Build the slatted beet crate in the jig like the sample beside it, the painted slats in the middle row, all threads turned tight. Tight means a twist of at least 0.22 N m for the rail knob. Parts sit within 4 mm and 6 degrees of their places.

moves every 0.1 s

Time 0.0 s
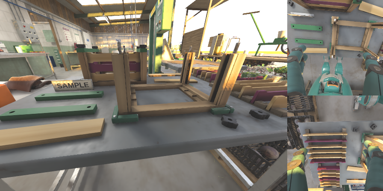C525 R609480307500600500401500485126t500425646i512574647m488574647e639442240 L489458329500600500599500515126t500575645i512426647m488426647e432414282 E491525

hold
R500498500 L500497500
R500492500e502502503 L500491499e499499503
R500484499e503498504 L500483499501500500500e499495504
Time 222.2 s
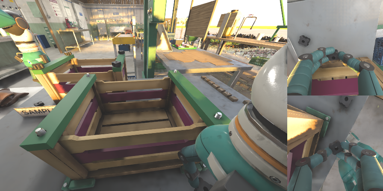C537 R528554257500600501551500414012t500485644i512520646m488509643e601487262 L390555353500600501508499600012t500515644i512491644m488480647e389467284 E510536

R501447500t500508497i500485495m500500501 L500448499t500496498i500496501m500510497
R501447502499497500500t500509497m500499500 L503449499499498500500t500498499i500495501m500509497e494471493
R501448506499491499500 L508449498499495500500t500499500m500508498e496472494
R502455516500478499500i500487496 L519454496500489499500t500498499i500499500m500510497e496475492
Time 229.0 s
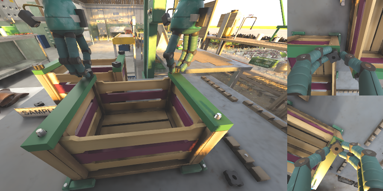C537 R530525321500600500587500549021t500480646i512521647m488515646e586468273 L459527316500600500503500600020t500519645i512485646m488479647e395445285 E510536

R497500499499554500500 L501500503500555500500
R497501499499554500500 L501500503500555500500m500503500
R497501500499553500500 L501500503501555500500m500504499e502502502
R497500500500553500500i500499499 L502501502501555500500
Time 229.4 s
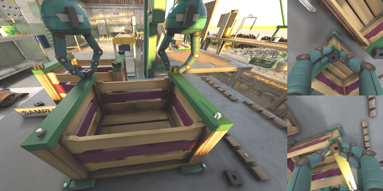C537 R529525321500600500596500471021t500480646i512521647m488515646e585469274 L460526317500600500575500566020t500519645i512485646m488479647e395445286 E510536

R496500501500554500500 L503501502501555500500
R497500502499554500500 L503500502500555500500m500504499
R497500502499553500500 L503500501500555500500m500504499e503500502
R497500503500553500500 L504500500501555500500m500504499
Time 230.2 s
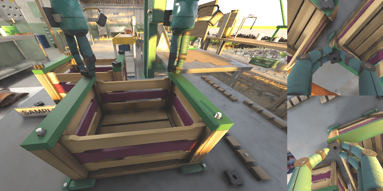C537 R528525323500600499467500406021t500480646i512521647m488515646e583471275 L462526316500600500559500419019t500519645i512485646m488482646e396447287 E510536

R501500503500554500500 L502500497500555500500
R502500502500554500500 L501500497500555500500
R503500502500554500500 L501500497500555500500e499499499
R503500501500554500500i500498500 L500500497500555500500m500502500
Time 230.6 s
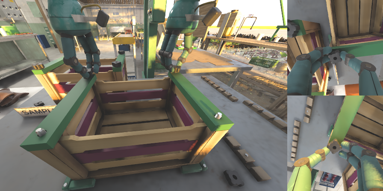C537 R529525324500600500409500460021t500480646i512521647m488515646e583472274 L462527315500600500481500402019t500520646i512485646m488482646e396448287 E510536

R504500500500554500500 L499500497500555500500m500501500
R504501499499553500500 L498500497500555500500
R503500499499550500500 L498500498500552500500e497500498
R502500499500531500500t500501500 L499500499500533500500m500500499
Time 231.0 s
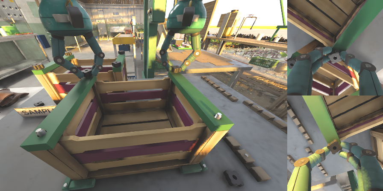C537 R530525324500600500405500532021t500480646i512521647m488515646e584473274 L462527314500600500418500443019t500520646i512485646m488482647e395449286 E510536

R500500499500511500500 Lt500498499
hold
Rt500501499
Rt500498499i500502499m500504500 Lt500503500i500496500m500495501
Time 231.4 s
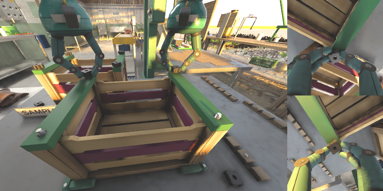C537 R530526324500600500407500536021t500480646i512521647m488516646e584473274 L462527314500600500416500446020t500520645i512484646m488482646e395449286 E510536

R500500499t500491499i500509499m500511500 Lt500510499i500489500m500488500
Rt500489499i500510499m500511500 Lt500511499m500488500
Ri500505500 L499499500t500507500i500492501m500494500
R501499500500496500500t500498500m500504500 L499499500500496500500t500502501
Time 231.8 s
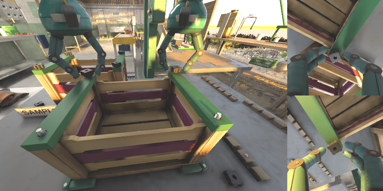C537 R530526324500600500406500535041t500469645i512529646m488526646e584473274 L461526314500600500416500445040t500530645i512474646m488471646e394449286 E510536

R499499501500476500500 L501500501500477500500i500498501
R497500501500455500500 L502500502500456500500m500501500
R497500501501445500500 L502500502500447500500i500499500e504497502
R497500500501443500500 L502500503500445500500
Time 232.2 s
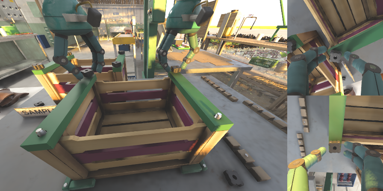C537 R529525324500600500402500480040t500470645i512528647m488527646e584472274 L462526315500600500456500410040t500529646i512473647m488472646e395448287 E510536

R497500499500443500500 L502500503500444499500
R497500498500443500500 L501500503500444499500
R497500498501443500500 L499500503500444500500e502497501
R498500498501442500500 L499500503500445500500
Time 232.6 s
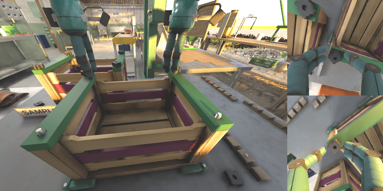C537 R528525323500600500461500408040t500470645i512528647m488527646e583470275 L463526316500600500547500412040t500529646i512472647m488472646e396447287 E510536

R499500497500442500500 L499500503500445500500
R499499497500443500500 L498500503500444499500e500497499
R500500496500443500500 L497501502500444499500
R501500496500443500500 L497500502500444500500
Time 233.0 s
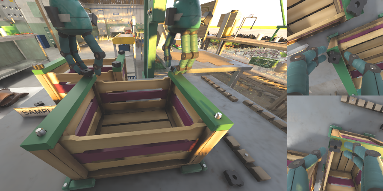C537 R528525322500600500545499411040t500470645i512528647m488527646e584469274 L462526317500600500597500477040t500529646i512472647m488472646e396447287 E510536

R502500497501443500500 L497500501500445500500
R502500498501443500500 L497500500500445500500e499495498
R502500498500443500500 L497500499500444500500
R503500498500443500500 L497499499500444500500
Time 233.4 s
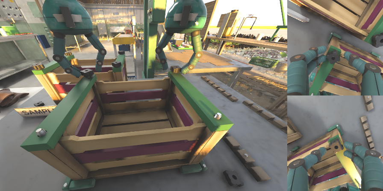C537 R529525321500600500597500476040t500470645i512528647m488527646e585468274 L460526317500600500582500557040t500529646i512472647m488472646e396445286 E510536

R504501499500443500500 L497501498499445500500
R503500500500442500500 L498500498500445499500e499496498
R503500501500442500500 L498500497500444500500
R503500501500443500500t500503500i500496500m500497500 L499500497500444500500t500496500i500505500m500504500
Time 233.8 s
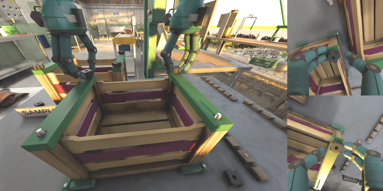C537 R530526321501600500581500558040t500471645i512528647m488527646e586468273 L459527316500600500513500599040t500529646i512472647m488472646e395444286 E510536

R503500502500443500500t500510500i500495500m500496500 L500500497500444500500t500495500m500510500
R502499503501447501500i500499500 L500500497500448500500t500495500i500505500m500505500e500495499
R501500501500467501500t500504501i500501500m500496501 L500500498500468500500t500495500i500505500m500498500
R501500500500488500500t500503501m500496501 L500500500500489500500t500495500i500505500m500496500
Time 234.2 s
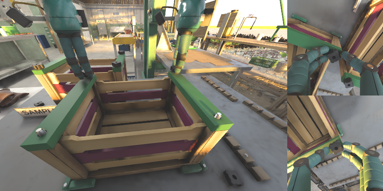C537 R531525321500600500533501595029t500479646i512526647m488523647e587467273 L459527315500600500455500589029t500523646i512479647m488475647e395443285 E510536

Rm500496500 Lt500493497i500506498m500507498
Rt500504499i500496499m500498499 Lt500483493i500513495m500518495
Rt500511496i500489498m500492498 Lt500499500i500501500m500505500
R500500500500504500500t500500499i500495500m500498500 L500500500500504500500t500499500i500500501
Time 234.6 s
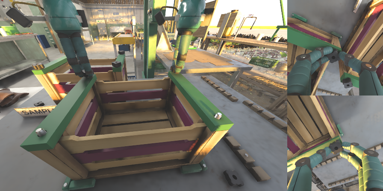C537 R531525321500600500533500594019t500483645i512522646m488517646e587467273 L459526315500600500455500589019t500518644i512485645m488479646e395443285 E510536

R499500499500524500500i500496501 L500499501500523500500t500492498i500503500m500506499
R498500498500546500500t500502500i500499500 L500500502500544500500i500505498m500507497
R497500498499555500500t500506498m500499499 L500501503500554500500t500491497i500506498m500508497
R497500498499557500500t500505499i500500499 L501500503500556500500t500494498i500503499m500506498e501501501
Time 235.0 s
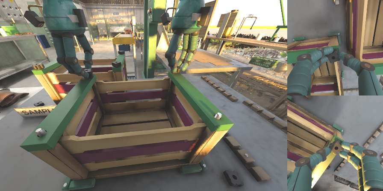C537 R530525321500600500584500554019t500483645i512523647m488517646e587467273 L459527316500600500518500598014t500515644i512488644m488479646e395445286 E510536

R497500499500558500500i500498499m500499500 L502500503500556500500t500497499i500500501m500505499
R497500500500558500500t500502500 L502500503500556500500t500499500i500497502m500503500
R497501501499558500500 L502500502501556500500t500500501
R497501501499558500500 L502500502501556500500e502501502
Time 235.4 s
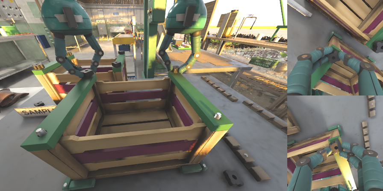C537 R529525321500600500596500470018t500484645i512522646m488517646e586468274 L460526317500600500585500552016t500516645i512486646m488479646e395446286 E510536

R497501501499557500500 L503500502500556500500
R497500502500557500500 L503500501500556500500m500502500
R498500503500557500500 L503500500501556500500t500501500i500499500
R498500503499558500500t500501500i500499500 L503500500501556500500m500501500e502500501
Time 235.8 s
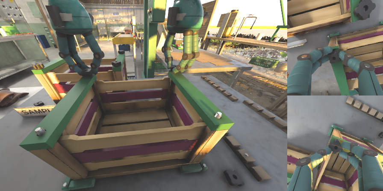C537 R528525322500600500540500408018t500484645i512522646m488517646e585469274 L462526317500600500596500471017t500517645i512486646m488480647e396447287 E510536

R499500503499558500500m500501500 L503500499501556500500
R500500503500557500500 L503500499500556500500i500499500
R501501503500557500500i500499500 L502501498500556500500
R502500502499558500500 L501501497500556500500e500500500
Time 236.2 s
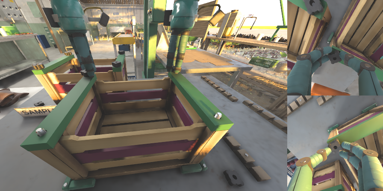C537 R528525323500600500456500410020t500483646i512522646m488517646e584470275 L463527316500600500542500409019t500518645i512485646m488479647e396448287 E510536

R502500502499558500500t500501499 L500500497500556500500
R503501501500558500500 L500500497500556500500
R503500500500558500500m500501500 L499500497500556500500
R503500500499557500500t500503499m500500501 L498500497501556500500e498500498
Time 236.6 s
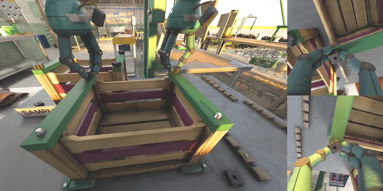C537 R529525324500600500403500476021t500482645i512522646m488518646e584471274 L462526315500600500460500408020t500519646i512485646m488479647e395449287 E510536

R503500499499557500500t500505499i500498500m500499500 L497500498501556500500
R503500498500554500500t500506498i500497499m500497499 L497500499500552500500
R501501498500534500500m500498499 L498501500500533501500
R499500499t500503499i500498500 L499500501
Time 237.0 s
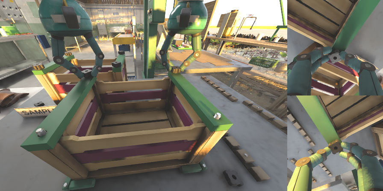C537 R531526324500600500407500537018t500484645i512521646m488516646e585472274 L462527314500600500415500447020t500519646i512485646m488480647e394449286 E510536

Ri500499500m500501500 L499500501500502500500
Rt500502500
Rt500501500i500500499 Lt500499500
Ri500500499 L500500501
R499500500t500501500i500500501 Lt500502500i500497501m500498500
